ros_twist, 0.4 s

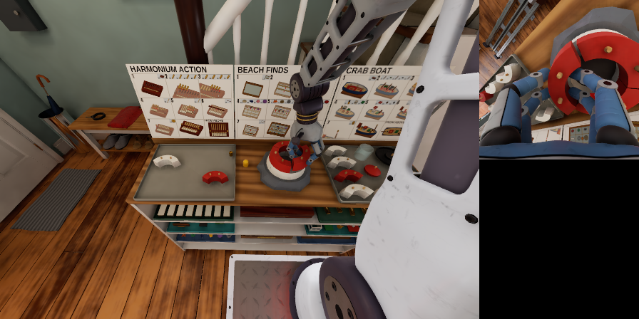R 687 -37 115, -15 -21 -97, 55 80 -26, 25, tips 19 -19 145, 18 22 146, -18 23 146, -18 -19 146. Base. Camera 292 191 552, 66 1 -76, 2 -100 0

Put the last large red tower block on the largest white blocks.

twist: {linear: {x: 0.002, y: 0.003, z: -0.007}, angular: {x: 0.04, y: -0.02, z: 0.00}}
gripper: {position: 0.011}
thumb: {thumb_x: 0.000, thumb_y: 0.000, thumb_z: 0.000}
index: {index_x: 0.000, index_y: 0.000, index_z: 0.000}
middle: {middle_x: 0.000, middle_y: 0.000, middle_z: 0.000}
ring: {ring_x: 0.000, ring_y: 0.000, ring_z: 0.000}
cmd_vel: {linear: {x: 0.000, y: 0.000}, angular: {z: 0.000}}
